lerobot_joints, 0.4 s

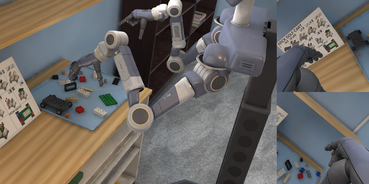R joints 13 47 -16 121 14 -104 12, 518 -164 393, 41 7 -91, 91 7 42, 72, tips 15 -12 123, 15 106 124, 6 44 75, -10 40 66, -21 39 60. L joints 42 66 -51 98 43 -98 30, 554 228 315, 0 0 -100, -100 0 0, 96, tips 15 12 123, 21 -106 124, 4 -106 125, -13 -107 122, -28 -104 102. Torso joints 581. Base. Camera 27 1427 1098, 21 -82 -53, -94 -32 11
{"right_j1.pos": 13.4, "right_j2.pos": 47.3, "right_j3.pos": -16.5, "right_j4.pos": 121.3, "right_j5.pos": 13.7, "right_j6.pos": -103.6, "right_j7.pos": 12.2, "right_grip.pos": 75, "right_thumb_x.pos": 15.1, "right_thumb_y.pos": -12.3, "right_thumb_z.pos": 123.0, "right_index_x.pos": 15.4, "right_index_y.pos": 105.5, "right_index_z.pos": 123.8, "right_middle_x.pos": 6.0, "right_middle_y.pos": 43.8, "right_middle_z.pos": 74.5, "right_ring_x.pos": -9.7, "right_ring_y.pos": 39.7, "right_ring_z.pos": 66.3, "right_little_x.pos": -21.5, "right_little_y.pos": 38.9, "right_little_z.pos": 59.9, "left_j1.pos": 41.6, "left_j2.pos": 66.5, "left_j3.pos": -51.0, "left_j4.pos": 97.8, "left_j5.pos": 43.5, "left_j6.pos": -97.7, "left_j7.pos": 29.9, "left_grip.pos": 100, "left_thumb_x.pos": 15.1, "left_thumb_y.pos": 12.0, "left_thumb_z.pos": 123.1, "left_index_x.pos": 21.1, "left_index_y.pos": -105.7, "left_index_z.pos": 124.2, "left_middle_x.pos": 4.0, "left_middle_y.pos": -106.2, "left_middle_z.pos": 125.3, "left_ring_x.pos": -12.5, "left_ring_y.pos": -106.9, "left_ring_z.pos": 121.5, "left_little_x.pos": -28.1, "left_little_y.pos": -104.4, "left_little_z.pos": 102.2, "t1.pos": 580.9, "forward.pos": 0.0, "left.pos": 0.0, "turn_left.pos": 0.0}

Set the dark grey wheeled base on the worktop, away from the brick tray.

{"right_j1.pos": 30.7, "right_j2.pos": 55.5, "right_j3.pos": -38.5, "right_j4.pos": 121.4, "right_j5.pos": 26.5, "right_j6.pos": -97.7, "right_j7.pos": 26.2, "right_grip.pos": 75, "right_thumb_x.pos": 14.9, "right_thumb_y.pos": -12.0, "right_thumb_z.pos": 123.1, "right_index_x.pos": 15.4, "right_index_y.pos": 105.6, "right_index_z.pos": 124.1, "right_middle_x.pos": 5.9, "right_middle_y.pos": 43.1, "right_middle_z.pos": 75.1, "right_ring_x.pos": -9.8, "right_ring_y.pos": 39.8, "right_ring_z.pos": 66.1, "right_little_x.pos": -21.3, "right_little_y.pos": 38.9, "right_little_z.pos": 59.9, "left_j1.pos": 41.6, "left_j2.pos": 66.5, "left_j3.pos": -51.0, "left_j4.pos": 97.8, "left_j5.pos": 43.5, "left_j6.pos": -97.8, "left_j7.pos": 29.9, "left_grip.pos": 100, "left_thumb_x.pos": 15.1, "left_thumb_y.pos": 12.0, "left_thumb_z.pos": 123.1, "left_index_x.pos": 21.1, "left_index_y.pos": -105.7, "left_index_z.pos": 124.2, "left_middle_x.pos": 4.0, "left_middle_y.pos": -106.2, "left_middle_z.pos": 125.3, "left_ring_x.pos": -12.5, "left_ring_y.pos": -106.9, "left_ring_z.pos": 121.5, "left_little_x.pos": -28.1, "left_little_y.pos": -104.4, "left_little_z.pos": 102.2, "t1.pos": 580.5, "forward.pos": 0.0, "left.pos": 0.0, "turn_left.pos": 0.0}
